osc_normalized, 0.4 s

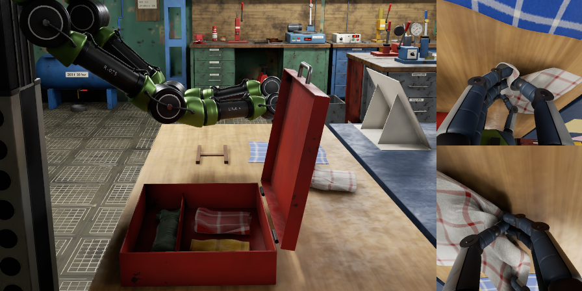R 753 11 17, 1 0 -100, -99 13 -1, 0, tips 0 -9 143, 12 -1 145, -12 1 144. L 767 121 57, 1 -24 -97, 100 6 0, 0, tips 0 6 146, 12 -3 147, -12 -4 148. Base. Camera 519 -1531 545, 0 96 -27, 100 0 0

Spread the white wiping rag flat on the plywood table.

[-0.009, -0.011, 0.078, 0.000, 0.000, 0.000, 1.00, 0.000, -0.041, 0.019, 0.000, 0.048, 0.021, 0.000, 0.044, 0.017, 0.003, -0.004, 0.050, 0.013, 0.005, 0.001, 1.00, 0.000, 0.000, 0.000, 0.000, 0.000, 0.000, 0.000, 0.000, 0.000, 0.000, 0.000, 0.000]
